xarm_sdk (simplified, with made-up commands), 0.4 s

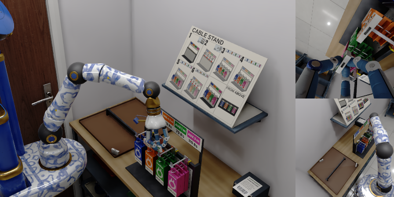R 372 -413 271, -8 -31 -95, 100 -4 -7, 8, tips 0 -14 146, 7 7 144, -8 7 143. Base. Camera -404 -1342 1290, 51 67 -54, 79 -61 0
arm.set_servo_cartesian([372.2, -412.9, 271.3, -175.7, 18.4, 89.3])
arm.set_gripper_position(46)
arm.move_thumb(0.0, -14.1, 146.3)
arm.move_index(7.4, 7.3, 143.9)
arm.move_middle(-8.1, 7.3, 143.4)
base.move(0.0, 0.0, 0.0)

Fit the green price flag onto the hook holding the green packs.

arm.set_servo_cartesian([372.3, -415.9, 268.2, -175.8, 17.6, 89.3])
arm.set_gripper_position(0)
arm.move_thumb(0.0, -5.1, 142.2)
arm.move_index(3.7, 2.3, 140.6)
arm.move_middle(-5.7, 3.0, 141.8)
